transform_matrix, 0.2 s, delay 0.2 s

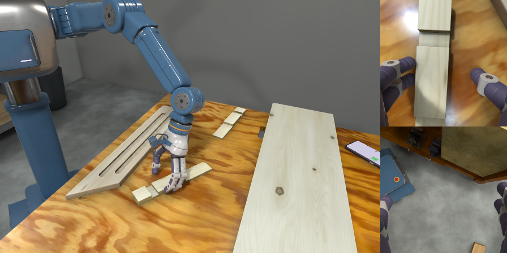R 514 -397 210, 24 33 -92, 88 -47 6, 126, tips 0 -75 146, 12 74 147, -12 74 147. L 681 265 22, 5 -36 -93, -100 -3 -5, 68, tips 0 43 146, 12 -42 147, -12 -43 147. Camera 1152 16 532, -69 49 -53, 56 83 4
right matrix: 0.411 0.880 0.237 0.514 0.820 -0.471 0.326 -0.397 0.398 0.060 -0.915 0.210; gripper: 0.126; thumb: 0.000 -0.075 0.146; index: 0.012 0.074 0.147; middle: -0.012 0.074 0.147
left matrix: 0.011 -0.999 0.053 0.681 -0.931 -0.029 -0.365 0.265 0.366 -0.046 -0.930 0.022; gripper: 0.068; thumb: 0.000 0.043 0.146; index: 0.012 -0.042 0.147; middle: -0.012 -0.043 0.147

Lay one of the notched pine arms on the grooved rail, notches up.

right matrix: 0.412 0.880 0.236 0.514 0.821 -0.471 0.324 -0.397 0.397 0.060 -0.916 0.210
left matrix: -0.042 -0.998 0.040 0.674 -0.940 0.026 -0.340 0.267 0.338 -0.051 -0.940 0.017; middle: -0.012 -0.042 0.147
